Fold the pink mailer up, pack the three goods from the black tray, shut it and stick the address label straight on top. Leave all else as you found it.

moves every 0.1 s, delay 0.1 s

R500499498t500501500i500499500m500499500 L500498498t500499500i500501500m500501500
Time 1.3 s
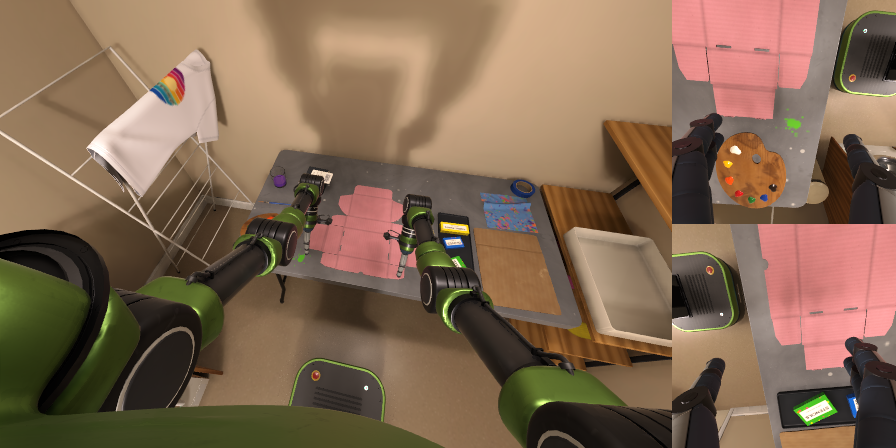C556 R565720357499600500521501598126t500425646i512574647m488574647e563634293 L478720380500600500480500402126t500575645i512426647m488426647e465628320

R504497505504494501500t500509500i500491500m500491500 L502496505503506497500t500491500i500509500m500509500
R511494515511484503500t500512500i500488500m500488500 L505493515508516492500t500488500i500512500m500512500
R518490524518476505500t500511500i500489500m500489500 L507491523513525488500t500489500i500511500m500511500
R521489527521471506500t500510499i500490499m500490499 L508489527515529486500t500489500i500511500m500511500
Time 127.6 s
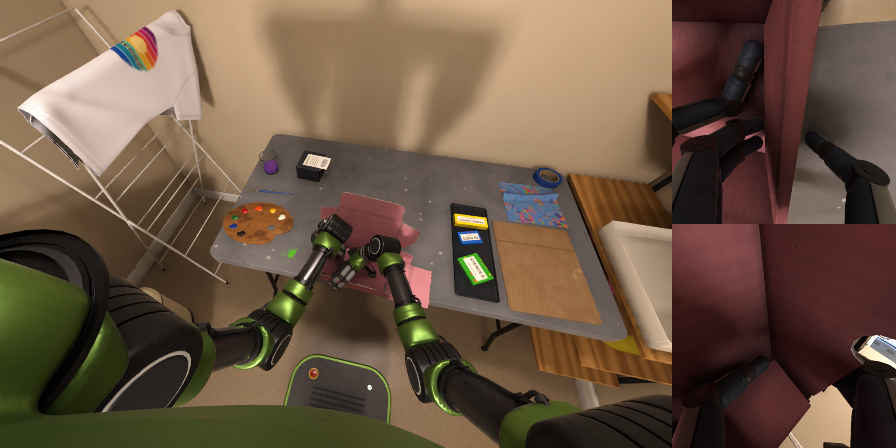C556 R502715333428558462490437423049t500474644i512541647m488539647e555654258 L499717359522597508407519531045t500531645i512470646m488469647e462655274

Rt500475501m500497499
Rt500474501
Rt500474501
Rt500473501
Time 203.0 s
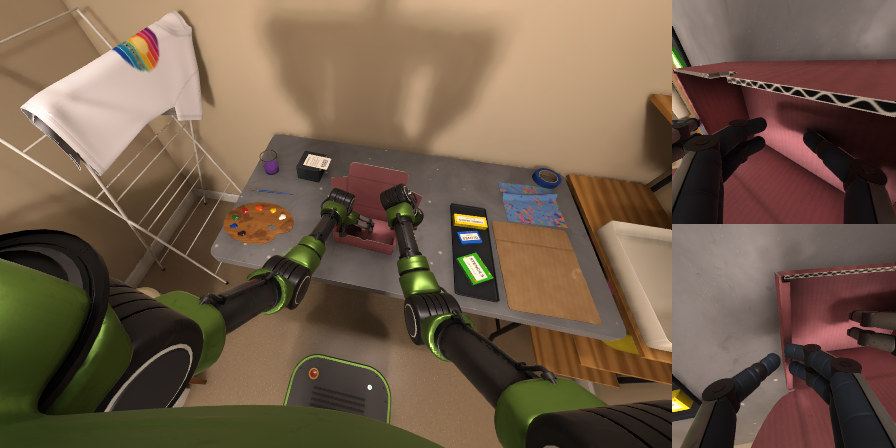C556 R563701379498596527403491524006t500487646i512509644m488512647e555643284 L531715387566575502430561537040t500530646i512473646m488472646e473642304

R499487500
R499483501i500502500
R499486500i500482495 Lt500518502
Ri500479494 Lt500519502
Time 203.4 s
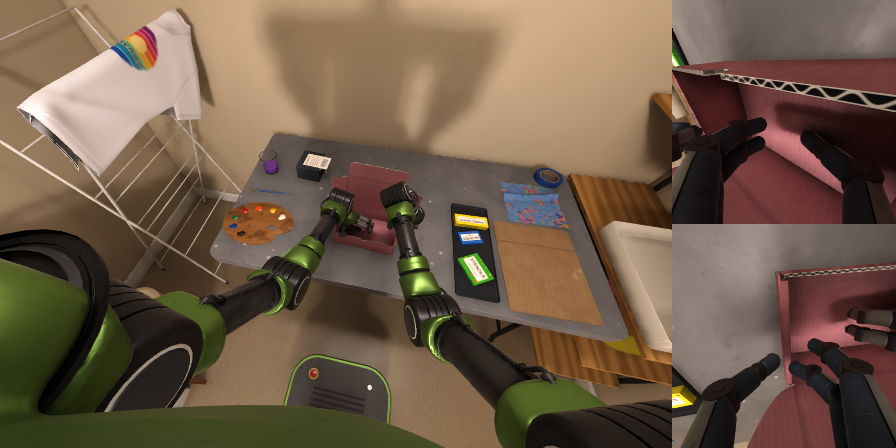C556 R563697378498596527403492524019t500487646i512534653m488512647e555644281 L530715385565576501429560536037t500527645i512473646m488472646e473642301

R501498499i500485495
L501508497t500519502
hold
R500502500
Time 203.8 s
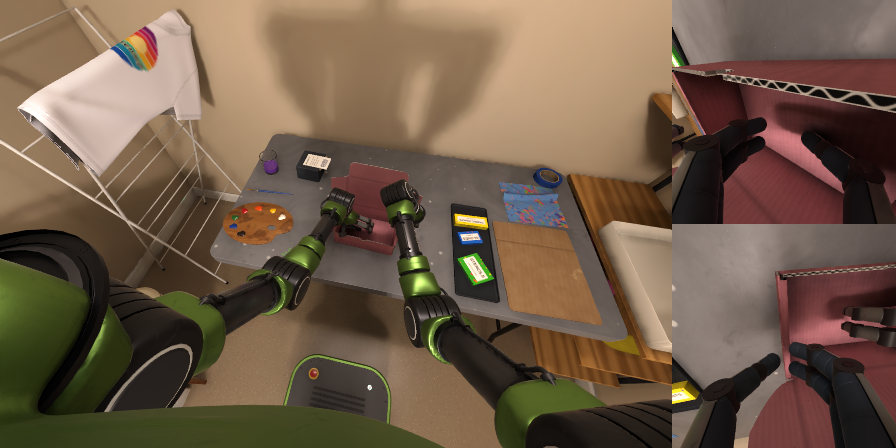C556 R563695378499596527403492524008t500487646i512513647m488512647e555644281 L531715386565576501429560537038t500528645i512473646m488472646e473642302

R499507500 Lt500519502
R498512501
R499513501
R499511501 Lt500520502
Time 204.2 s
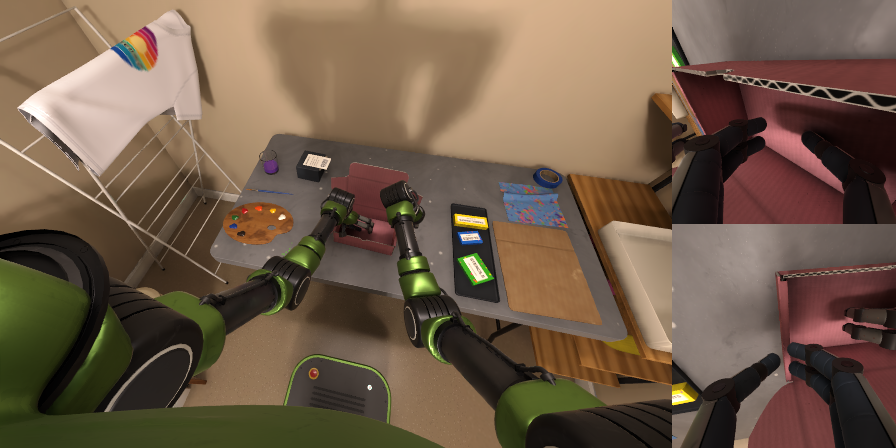C556 R563697378499596527403492524008t500487646i512512647m488512647e555644281 L531715386565576501429560537038t500528645i512473646m488472646e473642302

R500510500
R500510500
R500510499
R500509500
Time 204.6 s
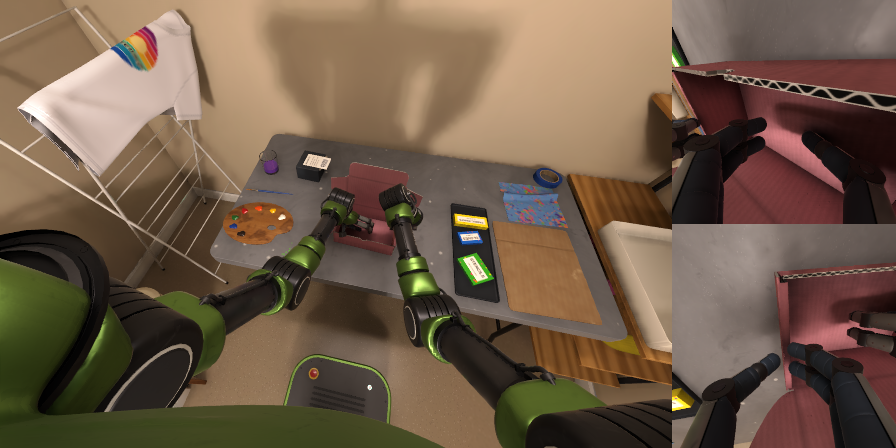C556 R563701378499596527403492524008t500487646i512512647m488512647e555644281 L531715386565576501429560537039t500528645i512473646m488472646e473642302

R500509500
R501509500 Lt500520501
hold
R502504499i500497500 Lt500521502
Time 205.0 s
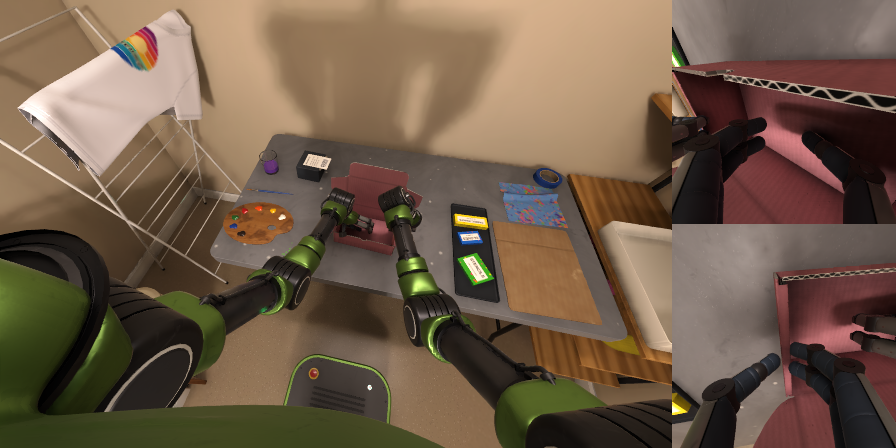C556 R563703378499596527403492524009t500487646i512514647m488512647e555643282 L531715386565576501429561537039t500528645i512473646m488472646e473642302

Ri500496500 Lt500521502
Ri500496499
Ri500495499
Ri500495498m500498499
R501500499i500494498 Lt500521502
R500496499
R500491499i500494498
R501487499i500493498
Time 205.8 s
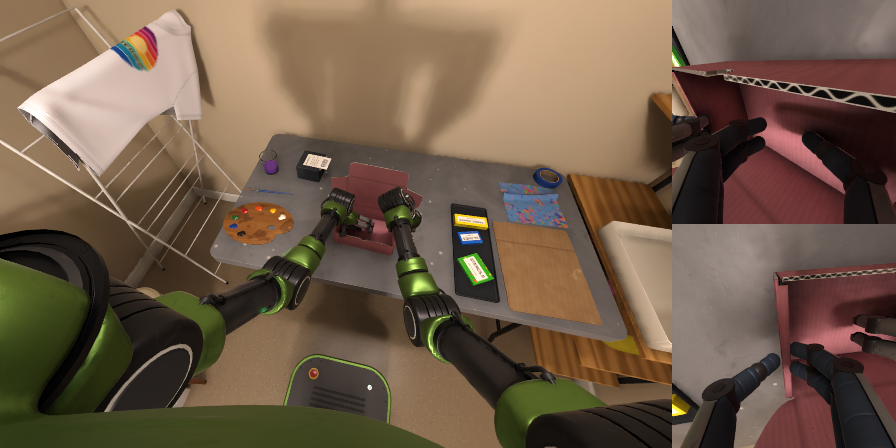C556 R563703378499596527403492524009t500487646i512514648m488513647e555644281 L531715386565576501429561537039t500528645i512473646m488472646e473642302

R502486500i500493497m500499500
R504489500 Lt500522502
R504494500i500501500m500501500
R503501500i500504502 Lt500522503
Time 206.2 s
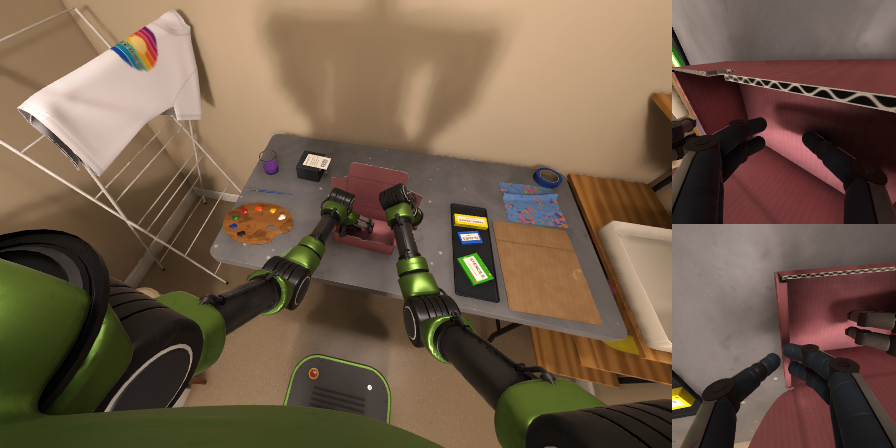C556 R563699378499596527403492524005t500487646i512508645m488511646e555644281 L531715386565576501429560537039t500529645i512473646m488472646e473642302

R501506500
R500510500i500503501
R500511500
R500513500
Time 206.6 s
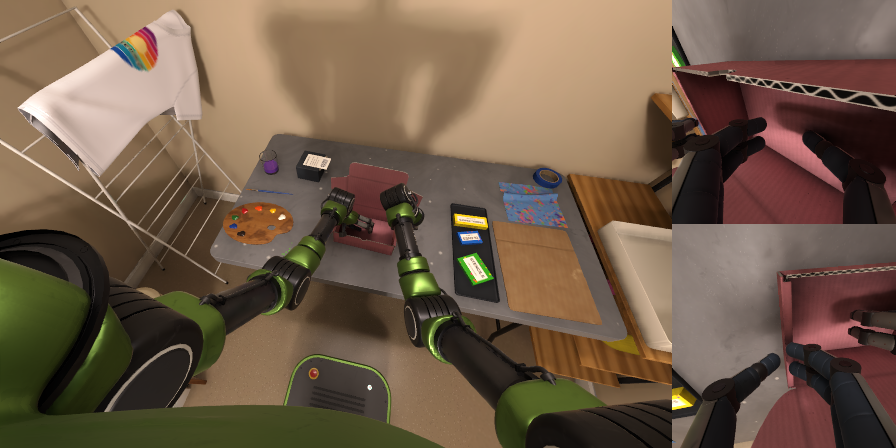C556 R564700378499596527403492524007t500487646i512511646m488512646e555644281 L531715386565576501429560537039t500529646i512473646m488472646e473642302

R501516500
R501518499i500503502
R502520499i500504504 Lt500521501
R503522498i500505505 Lt500520501
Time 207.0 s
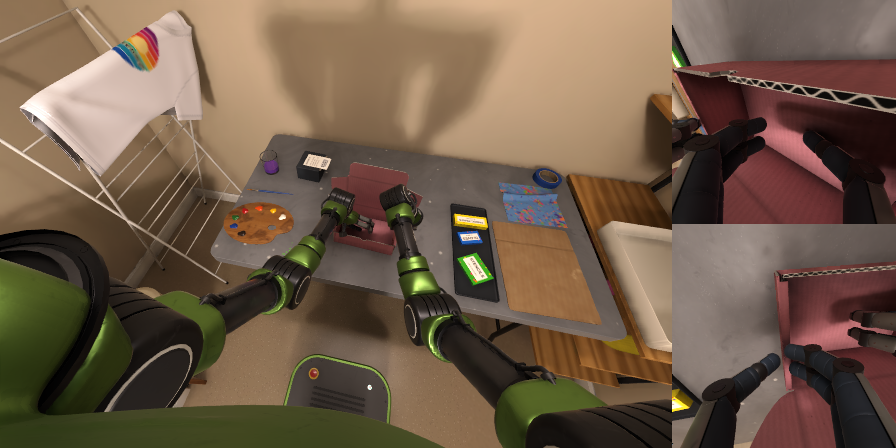C556 R563701379498596528403491524006t500487646i512509643m488512646e555643283 L531715386566575501430561537040t500530646i512473646m488472646e473642303

R503522498i500506507
Ri500508508
Ri500509510
Ri500511510
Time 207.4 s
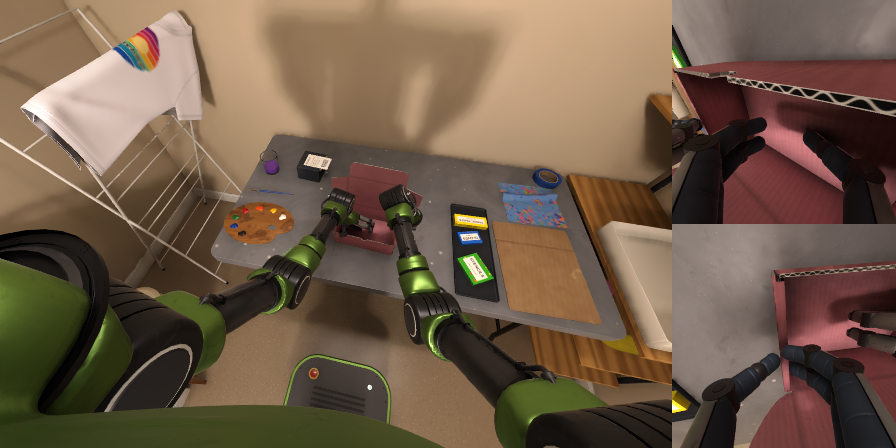C556 R563702380498596528403491524005t500487646i512507641m488512646e556643284 L532715387566575502430561537040t500530646i512473646m488472646e474642304

Ri500512511
R505522497i500514511 Lt500519500
Ri500516512
R505525497i500516511
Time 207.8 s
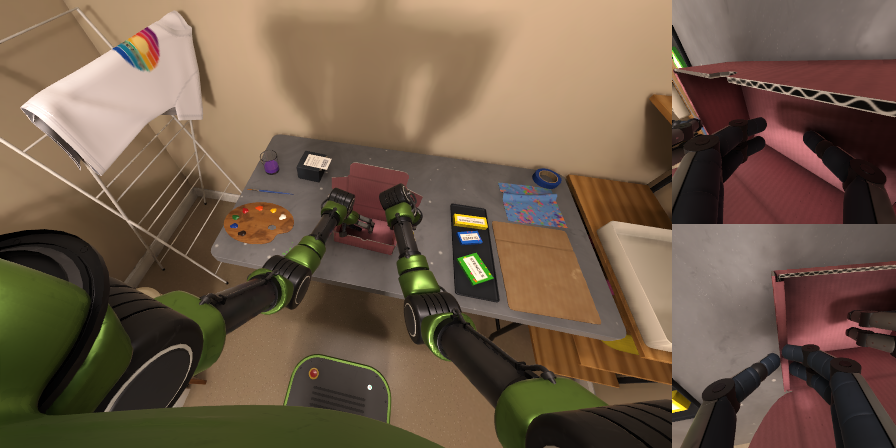C556 R563701380498596528403491524005t500487646i512507642m488512646e556643284 L532714387566575502430561537040t500530646i512473646m488472646e474642304

R505528498 Lt500518501
R505529498i500517510
Ri500518510
Lt500516501
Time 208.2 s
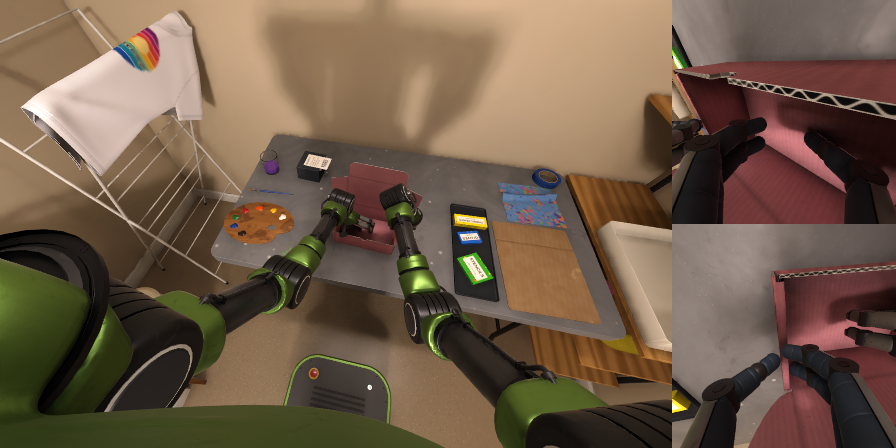C556 R563701380497596528403490524005t500487646i512506643m488512646e556643285 L532715387566575502430561538041t500531645i512473646m488472646e474642304

Ri500519510
Ri500520510 Lt500516502
Ri500521511
Ri500521511 Lt500515502
Ri500521511
R505521498t500492500i500531510m500508501 L500511499
R505507498i500534509m500508500 L500512499t500514502
R504499498i500536509m500506500 L500513499
R501496499i500535507
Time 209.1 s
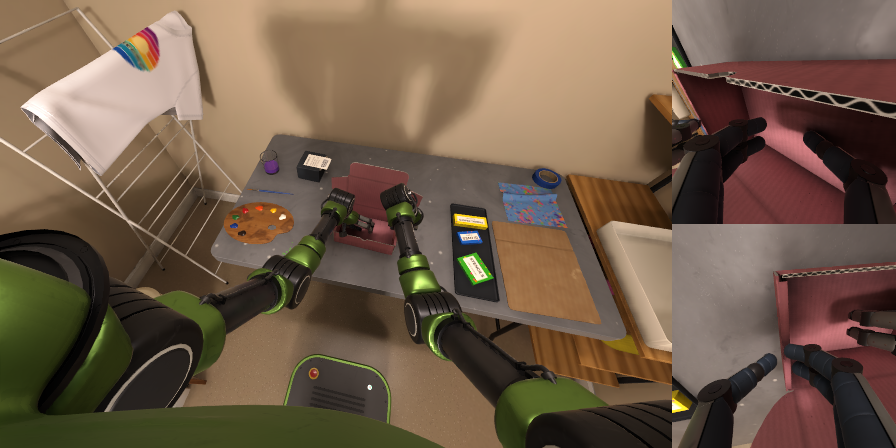C556 R564701380498596527403491524015t500482646i512511644m488517647e556643284 L531715387566575502430561537040t500529646i512473646m488472646e474642304

R497493501500500499500i500509500
R491492502498501499500i500486496
R489503502496501499500i500480496 Lt500520503
R492518503495500500500i500486497 Lt500521503
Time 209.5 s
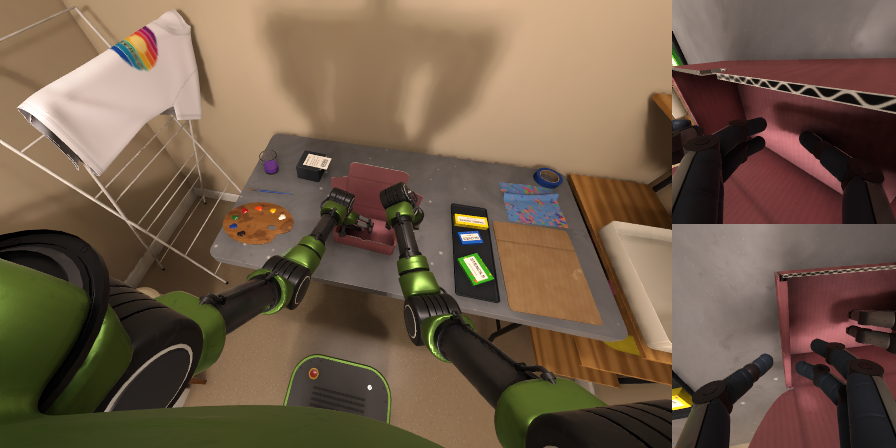C556 R563699378499597526403492525030t500479646i512534650m488520646e555643282 L531715386565576501429560536036t500526645i512473646m488472646e473642302

R496531502494500501500i500493498
R500537502494500502500 Lt500522502
R501535501494500502500
R501531500496500501500 Lt500523502
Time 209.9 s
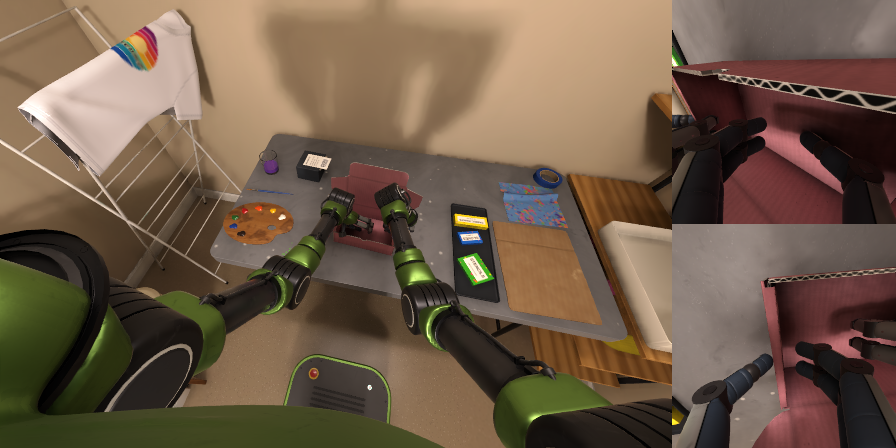C556 R560707379498598519404493525024t500479646i512521647m488520646e554639288 L531715386565576501429560537036t500526645i512473646m488472646e473642302

R500523500
R500516500499500500500 Lt500523503
R500509500 Lt500524503
hold
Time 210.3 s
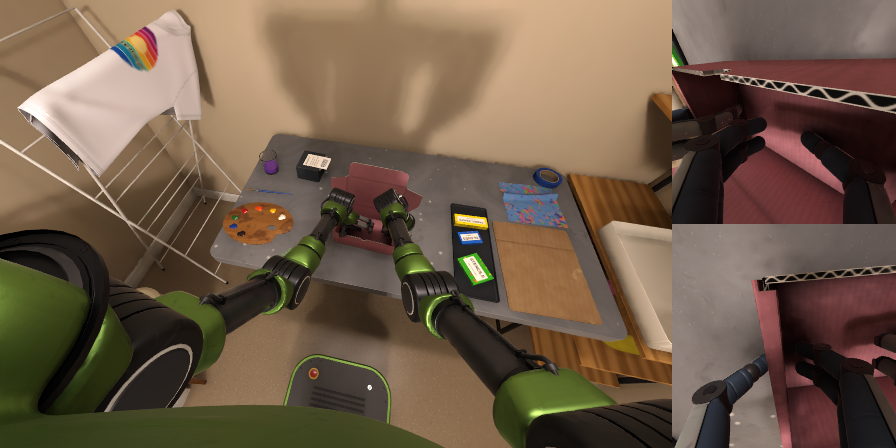C556 R560716379498599516404493526024t500479646i512520647m488520646e553636292 L531715386565576501429560537037t500527645i512473646m488472646e473642302

hold
Lt500524502
Lt500525502
hold
Rt500505500i500495500m500496500
R500501501m500495500
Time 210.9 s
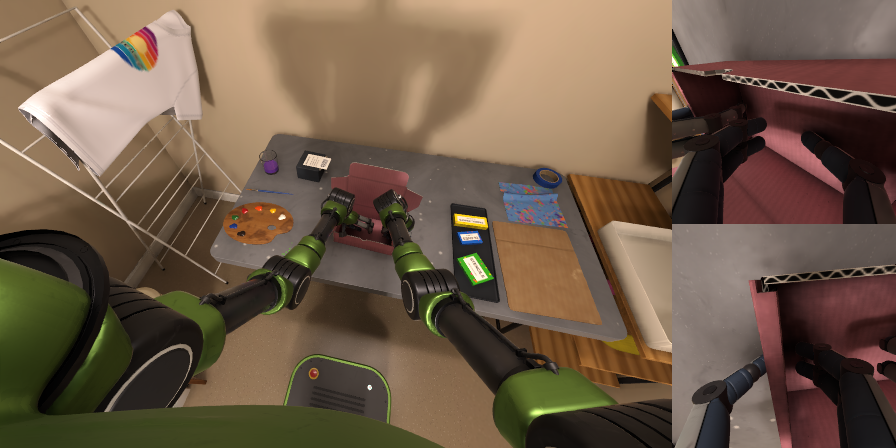C556 R561717379497599515404494526023t500479646i512520647m488519646e553635293 L531715386565576501429560537038t500528645i512473646m488472646e473642302

Rt500506500i500495500 Lt500526502
R500502501t500500499i500494500m500495500
Rt500500499i500494500m500495500
R500503500i500494500m500495500
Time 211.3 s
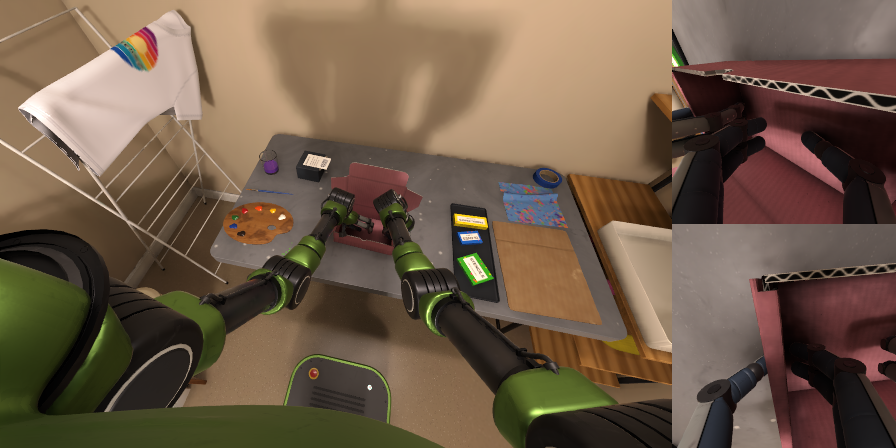C556 R561717379498599515404494526014t500482646i512514647m488514647e553635293 L531715386565576501429560537038t500528645i512473646m488472646e473642302

Ri500494500m500495500 Lt500527502
R500503500i500494500m500495500
R500502500499500498500t500500501i500494500m500495500
R500502501t500501500i500499499m500499500
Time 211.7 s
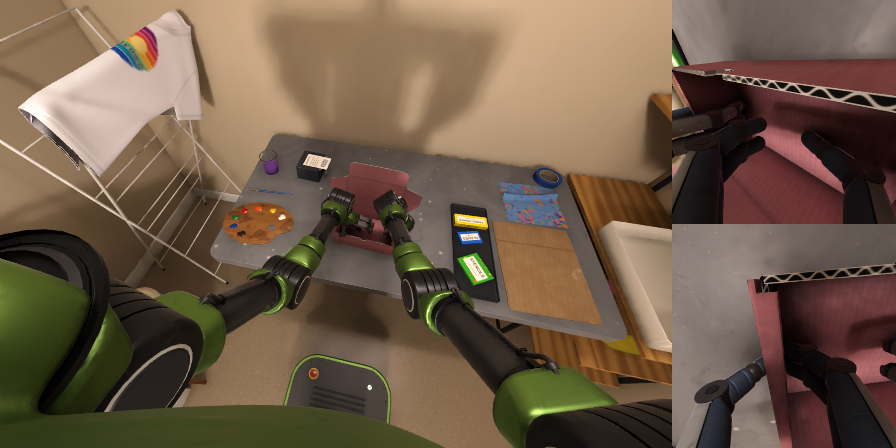C556 R561718379498599515404494526009t500482645i512508647m488508647e553635294 L531715386565576501429560537038t500528645i512473646m488472646e473642302

R500502501499501497500t500513495i500491495m500492496
Rt500525487i500482490m500484491
Rt500531481i500476486m500478486 Lt500528502
Rt500529483m500479488
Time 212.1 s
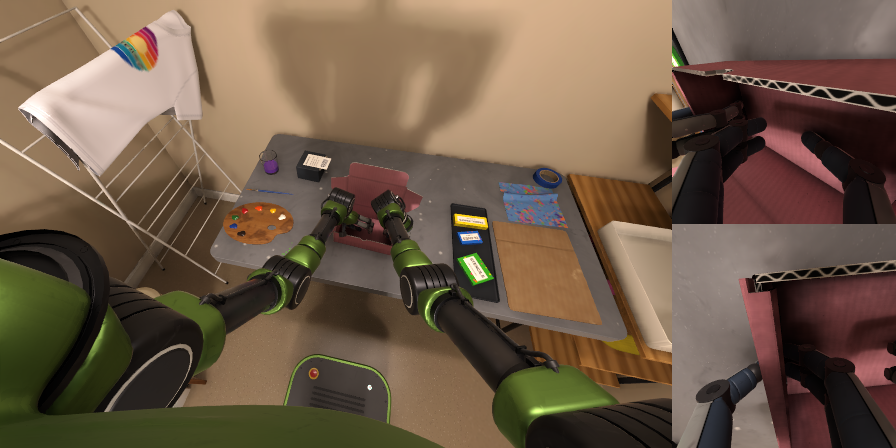C556 R561718379501599514404497527004t500485644i512505646m488505645e552633295 L531715386565576501429560536038t500528645i512473646m488472646e473642302

R499500500m500479488
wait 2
R500500500500499501500t500515493i500488494m500489495
Rt500501500i500499500m500499500 Lt500528501
Rt500499500i500501500m500501500
R500499500500500501500t500498500i500503500m500503500
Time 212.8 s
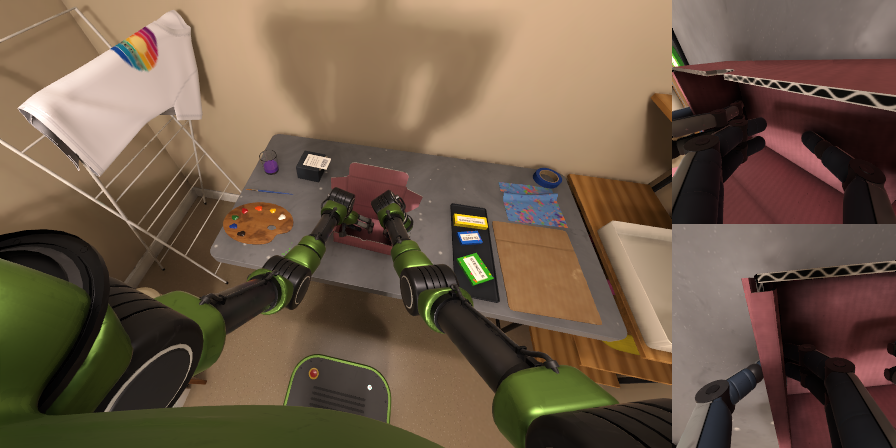C556 R560718379500599515404496526005t500484644i512506646m488506645e552633295 L531715386565576501429560536038t500528645i512473646m488472646e473642302

R500498500t500497500i500504500m500504500 Lt500529501
R500495500t500492500i500513500m500513500 L501511497
R500488500501500500500t500481500i500521500m500521500 L503508496
R500479500502500499500t500476501i500527501m500527501 L506503494
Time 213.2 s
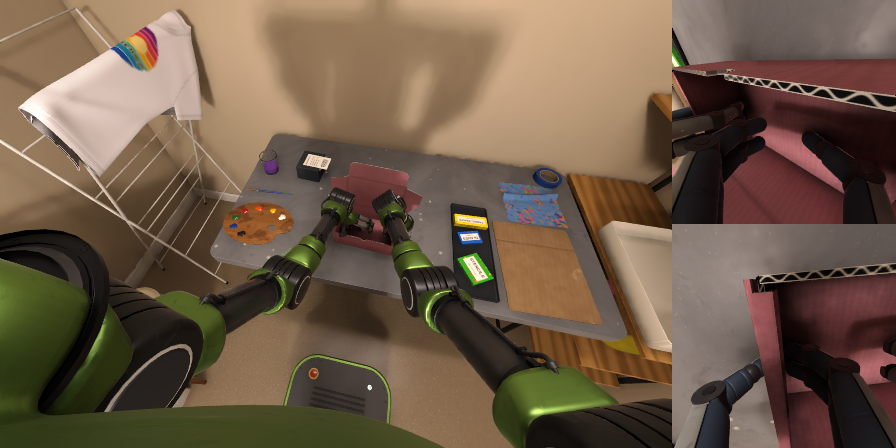C556 R560717379499599515404495526014t500480645i512511646m488511646e553634294 L531715386565576501429560536039t500528645i512473646m488472646e473642302

R500469499504500499500t500473501i500529501m500529501 L509498493
R500461499506500498500t500473500i500529500m500529500 L510493492t500525501
R500458498507500498500t500480500i500523499m500523500 L508488493t500520500
R502458495506500498500t500491499 L503481496t500513500
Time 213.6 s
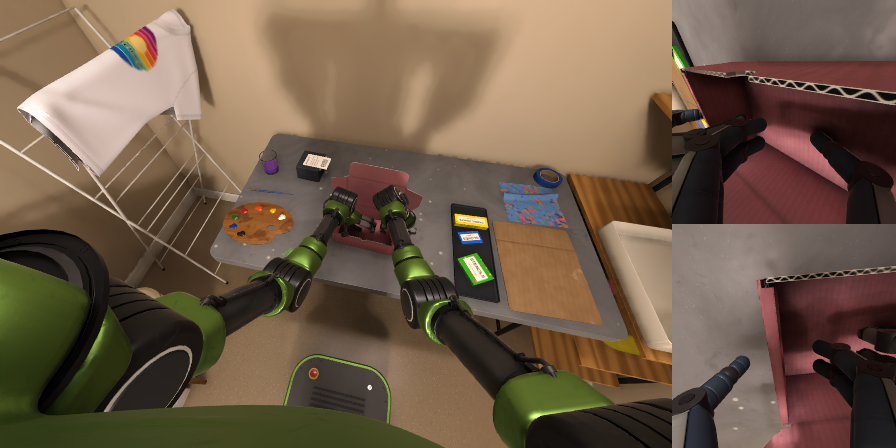C556 R560708379500598519403495526077t500449646i512544648m488543647e553639288 L533712384565576501429560536051t500540647i512473646m488472646e473643300

R510465477502496499500t500499500 L494467499t500505500
R520474457498492499500 L485453503t500489500
R532489440495489500500 L474450505t500480499
R539502434495489500500 L464457504t500480499
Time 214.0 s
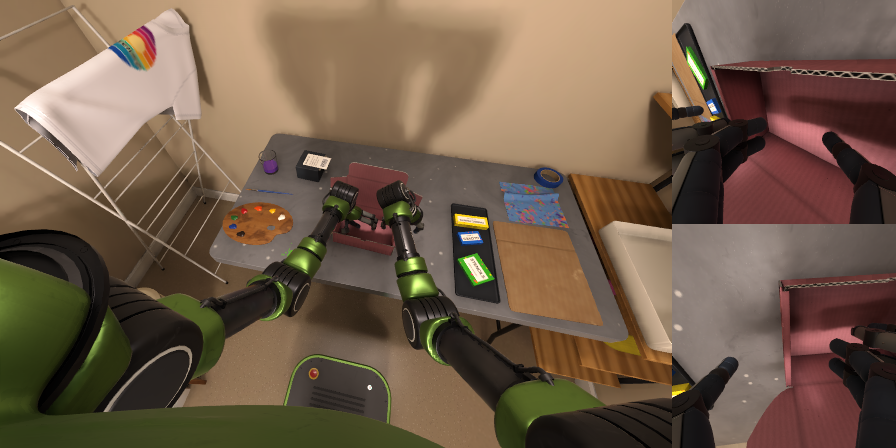C556 R563695372501597523403496522100t500441646i512557646m488557647e554645277 L532703383565576501429561536060t500550647i512473646m488472646e472644297

R542511433496489500500 L454474490498501498500
R542514435497490500500 L446488473496501496500t500494499
R541514436497490499500 L441498458494501495500t500497499
R541514436497491499500 L440499452494501495500
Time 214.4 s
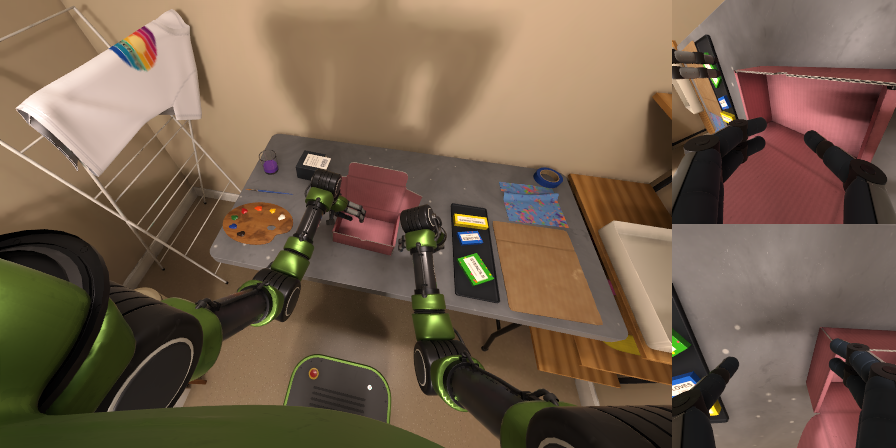C556 R576697351497598518401496509099t500441646i512557646m488557647e559654256 L518692381567574499431563536041t500530646i512473646m488472646e465648294

R540515436497491499500 L440500450495500496500
R541516436497492499500 L441500450495500497500
R541518437496492499500 L441501451495500497500
R541520438495492499500 L440501452494501496500
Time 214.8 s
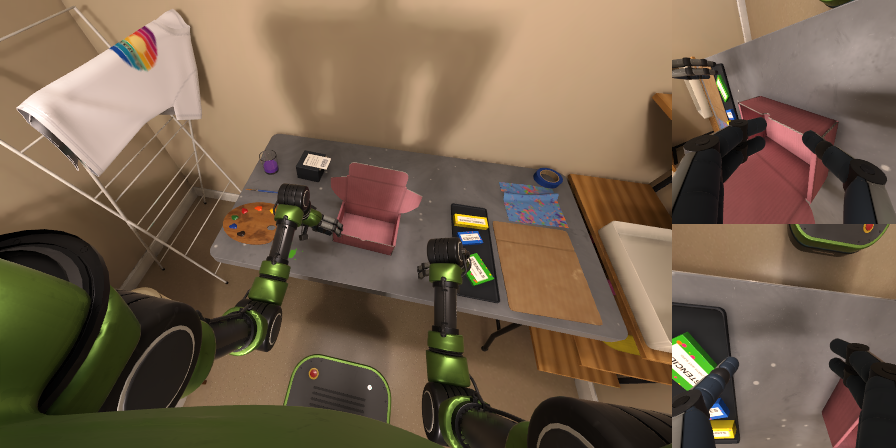C556 R590702329496599514400496498099t500441646i512557646m488557647e560658236 L498692365571571495434568532039t500529645i512473646m488472646e456654278

R541524440494492499500 L440501452494501496500
R542528442494492499500 L440501451493502496500
R543533446494492499500 L441501450494502497500
R544538450494492499500 L444500453494501497500
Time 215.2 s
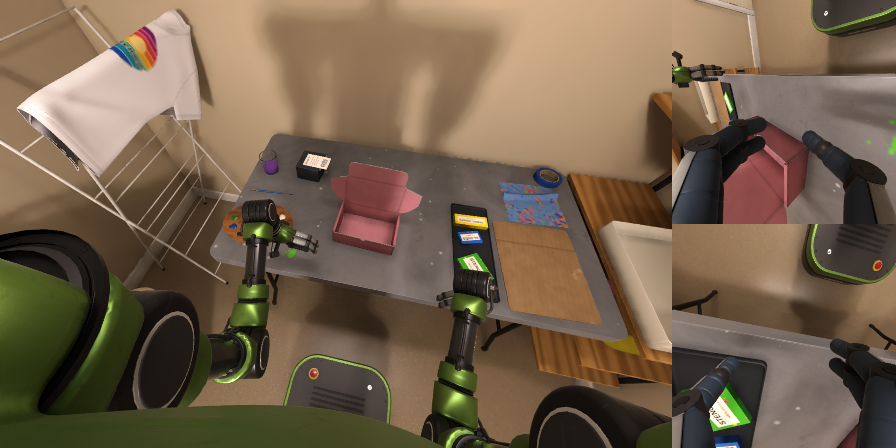C556 R605710309495600508401496489099t500441646i512557646m488557647e556657223 L477692349574567490438573527039t500529645i512473646m488472646e451657265

R544543455495491498500 L461500466496501498500
R544547459495491498500 L480500482
R543551462497491497500
R541550467498491497500
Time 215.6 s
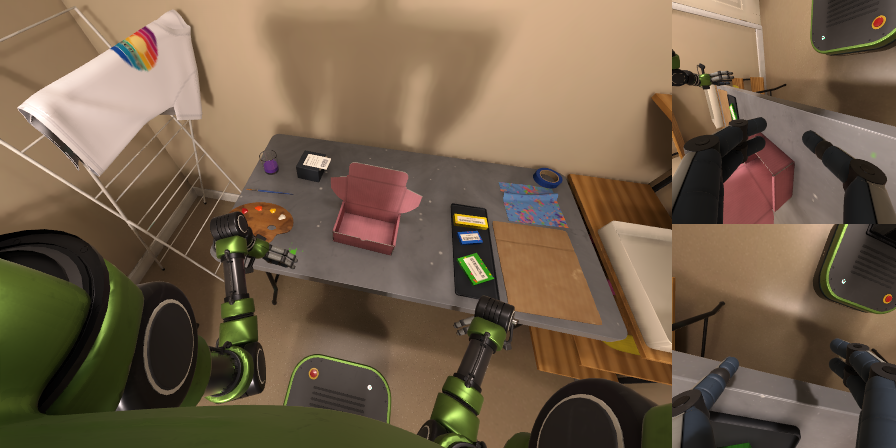C556 R620724293495600501402496479099t500441646i512557646m488557647e552657222 L463692336576564486440576524039t500529645i512473646m488472646e451658258

R528536476
R515519487500497498500
hold
hold
